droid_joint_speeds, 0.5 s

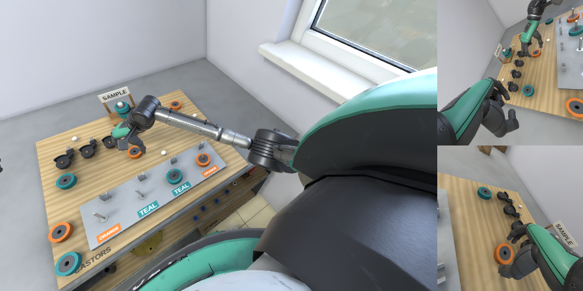R joints 38 19 -45 88 36 -62 0, 534 -14 44, 1 1 -100, 75 66 1, 59, tips 15 10 125, 24 84 126, 7 84 126, -10 40 66, -21 40 59. L joints 51 65 -48 94 93 -61 -33, 519 288 155, -1 -1 -100, -64 77 0, 12, tips 17 -28 107, 17 -66 108, 7 -44 74, -10 -40 66, -22 -39 59. Torso joints 289. Base. Camera 95 -44 554, 45 -37 -81, -58 -82 5

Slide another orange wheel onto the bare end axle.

[-0.02, -0.01, -0.01, -0.05, -0.01, 0.06, -0.02, 0.56, 0.000, 0.005, 0.000, 0.001, -0.011, 0.000, 0.000, -0.014, 0.000, 0.000, 0.000, 0.000, 0.000, 0.000, 0.000, 0.00, 0.00, 0.00, 0.00, 0.00, 0.00, 0.00, 0.88, 0.000, 0.000, 0.000, 0.000, 0.000, 0.000, 0.000, 0.000, 0.000, 0.000, 0.000, 0.000, 0.000, 0.000, 0.000, 0.000, 0.000, 0.000, 0.000]
